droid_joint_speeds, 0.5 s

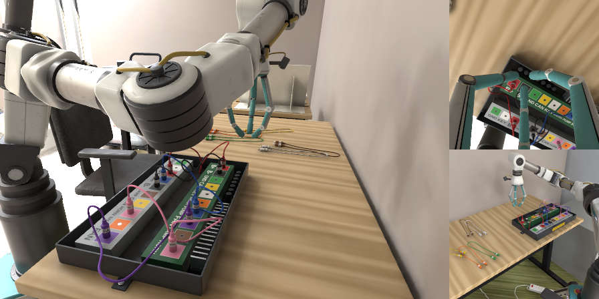R joints 91 64 -50 98 -92 116 -18, 547 -339 145, 2 4 -100, -65 -76 -4, 22, tips 0 -17 199, 15 9 200, -15 9 200. Torso joints 153. Base. Camera 186 -887 346, 44 82 -36, 89 -46 2

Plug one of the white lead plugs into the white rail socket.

[0.58, -0.59, -0.82, -0.72, 0.05, -0.33, 0.15, 0.87, 0.000, 0.000, 0.000, 0.000, 0.000, 0.000, 0.000, 0.000, 0.000, -0.003, 0.000, 0.000, 0.000]
